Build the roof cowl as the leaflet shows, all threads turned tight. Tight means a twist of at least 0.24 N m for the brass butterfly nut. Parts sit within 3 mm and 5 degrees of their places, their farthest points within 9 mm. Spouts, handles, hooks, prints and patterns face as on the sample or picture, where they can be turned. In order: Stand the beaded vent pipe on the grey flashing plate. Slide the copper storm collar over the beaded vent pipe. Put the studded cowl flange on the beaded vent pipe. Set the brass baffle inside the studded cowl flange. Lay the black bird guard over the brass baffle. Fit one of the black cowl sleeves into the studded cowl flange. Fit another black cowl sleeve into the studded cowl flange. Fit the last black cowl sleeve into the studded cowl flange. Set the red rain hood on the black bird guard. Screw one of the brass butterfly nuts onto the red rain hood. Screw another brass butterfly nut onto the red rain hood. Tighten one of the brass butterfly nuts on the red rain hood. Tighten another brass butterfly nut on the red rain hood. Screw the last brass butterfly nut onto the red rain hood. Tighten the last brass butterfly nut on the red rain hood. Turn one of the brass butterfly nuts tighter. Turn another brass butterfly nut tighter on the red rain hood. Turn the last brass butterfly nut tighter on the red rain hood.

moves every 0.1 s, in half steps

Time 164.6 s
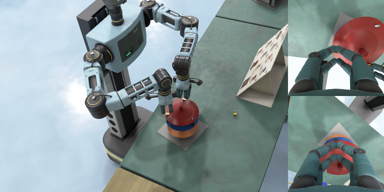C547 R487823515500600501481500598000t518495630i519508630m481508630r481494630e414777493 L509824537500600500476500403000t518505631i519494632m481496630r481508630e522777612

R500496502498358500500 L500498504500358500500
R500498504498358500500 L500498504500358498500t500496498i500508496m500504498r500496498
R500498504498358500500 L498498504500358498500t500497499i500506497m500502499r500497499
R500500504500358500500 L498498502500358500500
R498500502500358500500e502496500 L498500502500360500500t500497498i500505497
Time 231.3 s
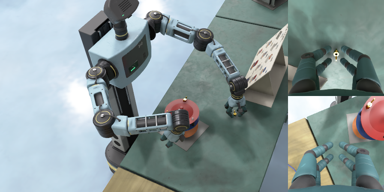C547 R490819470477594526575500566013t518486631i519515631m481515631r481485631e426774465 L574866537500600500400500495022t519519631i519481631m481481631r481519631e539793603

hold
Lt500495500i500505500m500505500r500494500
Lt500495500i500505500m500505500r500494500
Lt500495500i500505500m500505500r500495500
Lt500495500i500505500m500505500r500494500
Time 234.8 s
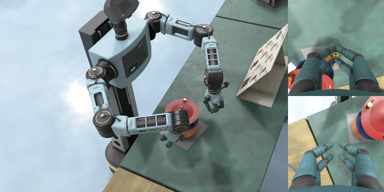C547 R490819470477594526575500566013t518486631i519515631m481515631r481485631e426774465 L543833521500600500566500425000t519507631i519493631m481492631r481506631e538782598

L452466479500402500500
L452466479500402500500
L452466479500402500500
L452468477500404500500
L452472477498404500500
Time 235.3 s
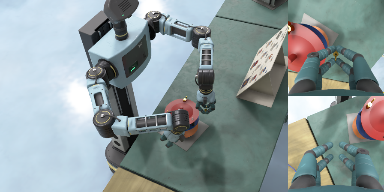C547 R490819470477594526575500566013t518486631i519515631m481515631r481485631e426774465 L533826515501600501599500487000t519507631i519493631m481492631r481506631e535779592

L454478479498404500500
L454482479498404500500
L454484479500404502500
L452488479500404502500
L454492479500410502500
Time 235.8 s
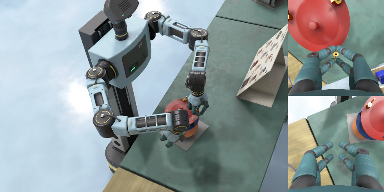C547 R490819470477594526575500566013t518486631i519515631m481515631r481485631e426774465 L523823510500600500584500555000t519507631i519493631m481492631r481506631e531778586

L460496482498418500500
L469500487498436500500
L479502492498454500500
L488504497500474500500
L494502501
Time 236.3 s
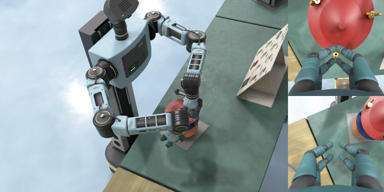C547 R490819470477594526575500566013t518486631i519515631m481515631r481485631e426774465 L517823507500600500557500582000t519507631i519493631m481492631r481506631e528778583

hold
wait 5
L502498504
hold
Lr501492496
hold
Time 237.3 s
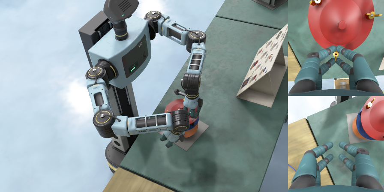C547 R490819470477594526575500566013t518486631i519515631m481515631r481485631e426774465 L517823507500600500556500583000t519507631i519493631m481492630r481506631e528778583

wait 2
L498500502
L498502502
L498504502500502500500
L498508502
L498510502
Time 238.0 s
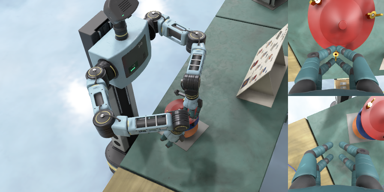C547 R490819470477594526575500566013t518486631i519515631m481515631r481485631e426774465 L517824507500600500557500582000t519507631i519493631m481492630r481506631e528778582

L498512502
L500512504
L500514504
L500512504
L500510504
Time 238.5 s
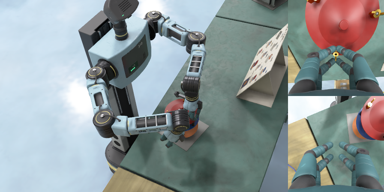C547 R490819470477594526575500566013t518486631i519515631m481515631r481485631e426774465 L517827507500600500557500582000t519507631i519493631m481492630r481506631e528780582

hold
L500502504
hold
hold
L500500502500544500500
L502500502500588500500
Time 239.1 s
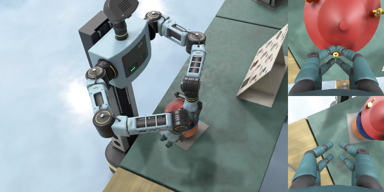C547 R490819470478594526575500566013t518486631i519515631m481515631r481485631e426774465 L517828507500600500561500579000t519507630i519493631m481492630r481506631e528780582

L502500502500620500500
L502500502500630500500
L502500500500634500500
L502500500500634500500
L502500500500634500500
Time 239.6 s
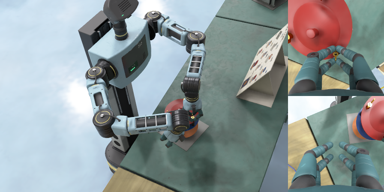C547 R490818470478594526575500566013t518486631i519515631m481515631r481485631e427774465 L517828506500600500600500498000t519506630i519492631m481492630r481506631e527779582

L502500500500634500500
L500500500500634500500
L500500498500634500500
L500500498500634500500
L500500498500634500500t499496498i501510496m501508497r501492497
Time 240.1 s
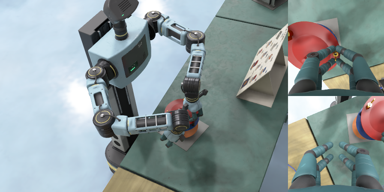C547 R490818470477594526575500566013t518486631i519515631m481515631r481485631e427774465 L517828506500600501553500415000t519506630i519492631m481492630r481506630e527778582

L498500500500634502500
L498500500500634502500
L496500500498636502500i501511495m501509496r501492497
L496500500498636500500
L496500502498634500500
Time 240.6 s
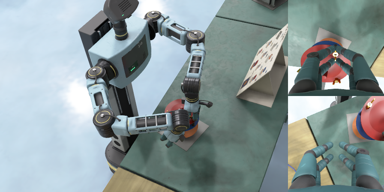C547 R490818470477594526575500566013t518486631i519515631m481515631r481485631e427774465 L517828506500600500458500409000t518506630i519492631m481492631r481506631e527777582

L496500502498634500500
L496500502500634500500
L496500502500634500500
L496500504500634500500
L498500504500634500500
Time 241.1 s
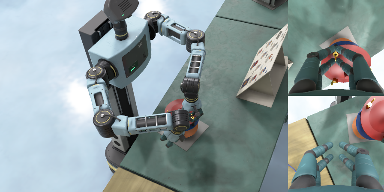C547 R490819470477594526575500566013t518486631i519515631m481515631r481485631e427774465 L517828506500600500401500485000t518506630i519492631m481492631r481506631e527776582

L498500504500634500500
L498500504500634500500
L497500506500636502500
L499500506500636502500
L499500506500634502500
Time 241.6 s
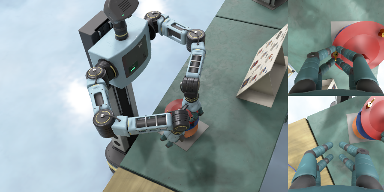C547 R490819470477594526575500566013t518486631i519515631m481515631r481485631e426774465 L517828506500600500434500575000t518506630i519493631m481492630r481506631e528776582

L500500504500626500500
L500500504500590500500
L500500504500548500500
hold
hold
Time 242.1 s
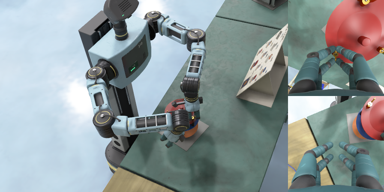C547 R490819470478594526575500566013t518486631i519515631m481515631r481485631e426774465 L517828506500600500487500599000t518506630i519493631m481492630r481506631e528776583

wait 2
L500498502t500498499i500505498m500505498r500496498
L500496500t500499500i500501500m500501500r500501500
L502488500t500502500i500498500m500498500r500502500
L502480500t500504500i500496500m500495500r500504500
L500474500t500505500i500494500m500494500r500507500
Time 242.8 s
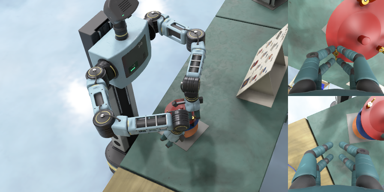C547 R490819470477594526575500566013t518486631i519515631m481515631r481485631e426774465 L517827506500600500487500599003t519510631i519491631m481490631r481509632e528775582

L500476502500492500500t500501500i500504500m500504500r500499499
L500484504500454500500t500501500i500505500m500504500r500499499
L500492504500408500500i500505500r500499500
L500496504500376500500i500504500m500504500
L500498504500362500500m500504500e498508498
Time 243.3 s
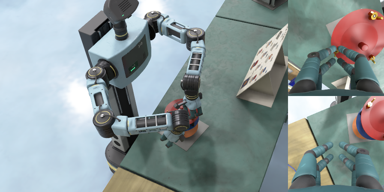C547 R490819470477594526575500566013t518486631i519515631m481515631r481485631e426774465 L517824506500600500448500585002t519512631i519494631m481492631r481511631e527774582

L500498504500358500500t500497499i500504498m500503498r500496498
L498500504498358500500t500496500i500501500m500502500r500495500
L500500502500358498500
L500500504500358498500t500496501r500496501
L500498504500356500500t500495500r500496500
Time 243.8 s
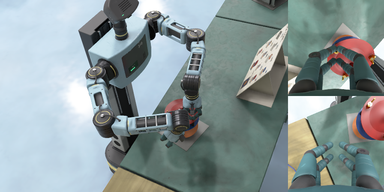C547 R490819470477594526575500566013t518486631i519515631m481515631r481485631e426774465 L517824506500600500400500497000t519509631i519495631m481494631r481508632e527775582

L498498504498356500500t500498499i500503499m500503499r500497499
L500498504498356500500t500496498i500507497m500507497r500492497
L500500504500358500500
L500500504500358500500
L498500502500358500500
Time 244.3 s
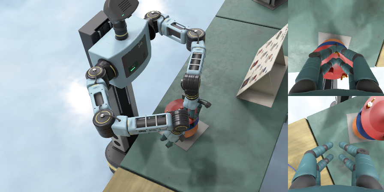C547 R490819470477594526575500566013t518486631i519515631m481515631r481485631e426774465 L517824506500600500453500411000t519507631i519495631m481494631r481506632e528775582

L498498502500356500500
L500498502500356500500
L500498504500358500500r500494497
L500500504500358500500
L500506504500358500500i500505497
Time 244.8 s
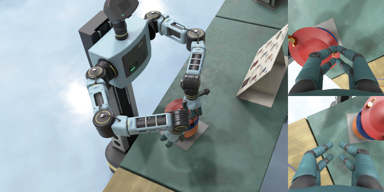C547 R490819470477594526575500566013t518486631i519515631m481515631r481485631e426774465 L517824506500600500554500416000t519507631i519495631m481494631r481506632e527775582

L500514504500356500500
L500518504500356500500t500497498m500506497e498518496
L498518504500372500500i500505498r500495498
L500512502500452500500m500505498r500495497
L500506502500542500500
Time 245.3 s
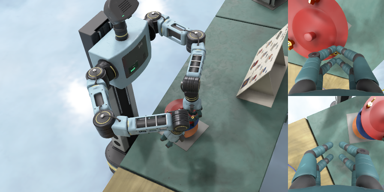C547 R490819470478594526575500566013t518486631i519515631m481515631r481485631e427775465 L517827506500600500600500491000t519507630i519495631m481494631r481507632e527777582

L500502504500608500500t500498499
L498500504500634500500
L500500504500640500500
L500500502500642500500i500504498r500495498
L500500502500644500500m500504498
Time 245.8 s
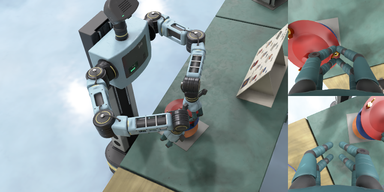C547 R490818470478594526575500566013t518486631i519515631m481515631r481485631e427775465 L517827506500600500555500416000t519508630i519495631m481494631r481507631e527777582

L500498502500644500500t500495498i500509496m500509496r500490496
L500498502500644500500t500494498i500510495m500510495r500489495
L500498504500644500500
L500500504500644500500m500510495
L500500504500642502500
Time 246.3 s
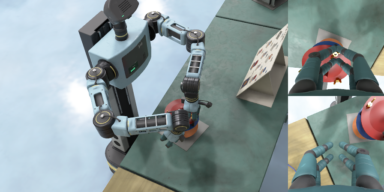C547 R490819470478594526575500566013t518486631i519515631m481515631r481485631e427775465 L517827506500600500453501412000t519507631i519495631m481495631r481507631e527776582

L500500504500642502500t500494498i500510496m500510496
L500498504500644502500t500493498m500511496r500488496
L502498504498644500500r500488495
L502500504498644500500i500511495
L502500504500642500500
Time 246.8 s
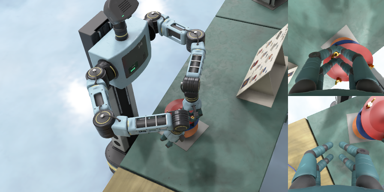C547 R490819470478594526575500566013t518486631i519515631m481515631r481485631e427775465 L517827506500600500400500497000t519507631i519495631m481496631r481507632e528776582

L500500502500644500500t500494497
L500500502500644500500
L498498502500644500500
L500498502500642500500
L500498502500636500500
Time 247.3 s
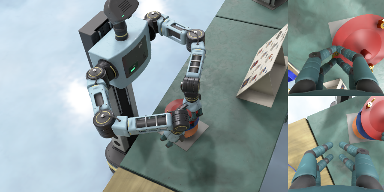C547 R490819470477594526575500566013t518486631i519515631m481515631r481485631e427775465 L517827506500600500448500586000t519507631i519495631m481496631r481507632e528776582

L500498502500596500500
L500500504500552500500
hold
Lt500496498i500508496m500508496r500491496
Lt500497499i500506497m500506497r500493497
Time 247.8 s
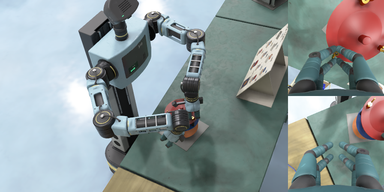C547 R490819470478594526575500566013t518486631i519515631m481515631r481485631e427775465 L517827506500600500489500599000t519507631i519495631m481496631r481507632e528776582

hold
L500496504500474500500
L500490504500430500500
L500484502500390500500
L498480502500368500500t500496498i500507497m500507497r500492496
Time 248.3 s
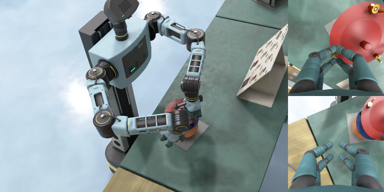C547 R490819470477594526575500566013t518486631i519515631m481515631r481485631e427775465 L517826506500600500458500591000t519507631i519495631m481495631r481507632e527775582

L498482504500360500500t500495498i500508496m500508496r500491496
L498486504498358500500i500509496m500509496r500490496
L500492504498358500500t500494497i500510495m500510495r500489495
L500496504500358500500i500511495m500511495r500488495
L500498504500358500500t500496499i500507497m500507497r500492497
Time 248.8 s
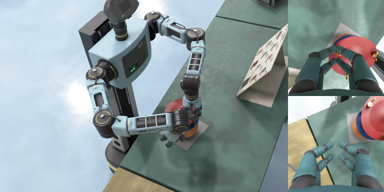C547 R490819470477594526575500566013t518486631i519515631m481515631r481485631e427775465 L517824506500600500400500509000t519507631i519495631m481495631r481507632e527774582

L500498504500358500500t500498499i500505498m500505497r500494497
L500498502500358498500
L500498504500358500500e498510496
L500498504500358500500
L500500504500358500500m500505498
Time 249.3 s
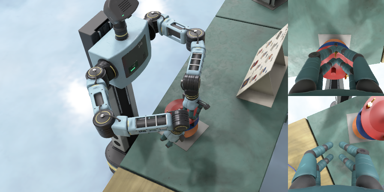C547 R490818470477594526575500566013t518486631i519515631m481515631r481485631e426774465 L517824506500600500442500418000t519507631i519495631m481494631r481507631e527774582

L500504504500358498500r500495498
L498510502500358498500
L498516502500358500500t500498499i500505498
L500518504500358500500
L500516504500408500500m500505498
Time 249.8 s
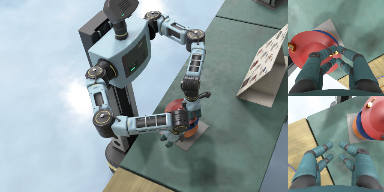C547 R490819470477594526575500566013t518486631i519515631m481515631r481485631e426774465 L517826506500600500542500409000t519508631i519495631m481494631r481507631e527776582

L500510504500498500500i500504498
L500504502500578500500m500504498
L500500502500622500500
L500500504498638500500r500496498
L500500504498642500500
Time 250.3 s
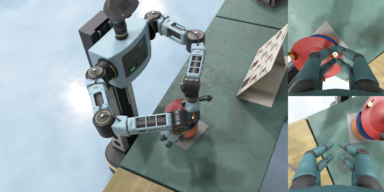C547 R490819470478594526575500566013t518486631i519515631m481515631r481485631e426774465 L517828506500600500502500400000t519508631i519495631m481494631r481507631e527776582

L500498504500642500500t500496498i500506497m500507497r500493496
L500498504500642500500t500494497i500510495m500510495r500489495
L500498504500642500500
L500500504500642500500t500494498
L500500504500640500500m500510496
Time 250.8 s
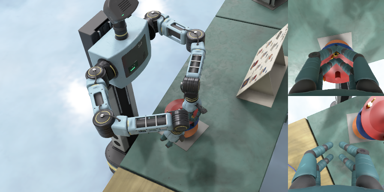C547 R490819470478594526575500566013t518486631i519515631m481515631r481485631e426774465 L517828506500600500414500448000t519507630i519495631m481495630r481507631e527776582

L500500502500640502500r500489495
L500498502500642502500i500510496
L500498502500642502500t500493498m500510496r500488495
L502500502500642500500t500497499i500506498m500506498r500493498
L502500502500642500500i500505498m500504498r500494498
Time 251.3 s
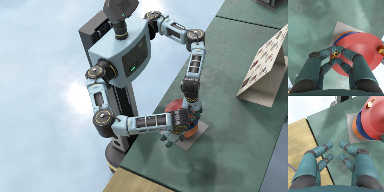C547 R490819470477594526575500566013t518486631i519515631m481515631r481485631e427774465 L517827506500600500412500548000t519507631i519495631m481496631r481507632e527775582

L500500502500642500500t500498499
L498498504500642502500r500494497
L498496504500592500500t500496498i500507496m500506497r500492496
L500490504500502500500t500494497i500510495m500510495r500488494
L500486504500422500500
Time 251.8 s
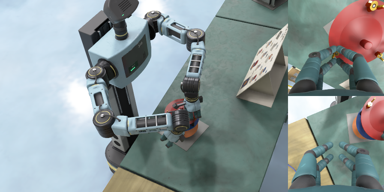C547 R490819470477594526575500566013t518486631i519515631m481515631r481485631e426774465 L517827506500600500470500595000t519507631i519495631m481495631r481507631e527775582

L500480504498378500500i500509496m500509496r500490496
L500482502498362500500i500510495m500510495r500489495
L500484502500358500500t500493497i500511495m500511495r500488495
L500490504500358500500
L498494504500358500500
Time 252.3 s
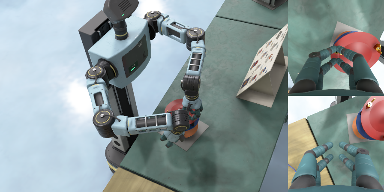C547 R490819470477594526575500566013t518486631i519515631m481515631r481485631e426774465 L517824506500600500404500529000t519507631i519495631m481495631r481507631e527773582

L500498504500358500500
L500500504500358500500t500497499i500505498m500505498r500494498
L500500504500358500500t500498499e498506498
L500500504500360498500i500505498
L500498504500360498500r500494497
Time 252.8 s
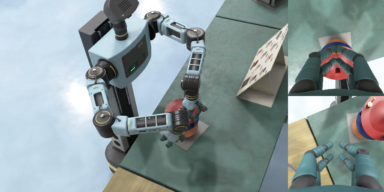C547 R490819470478594526575500566013t518486631i519515631m481515631r481485631e426774465 L517824506500600500427500432000t519508631i519495631m481495631r481507632e527774582

L498498502500358500500
L498502504498358500500i500504498m500505498
L500510504500358500500
L500516504500358500500m500504498r500495498
L500518504500358500500t500498499
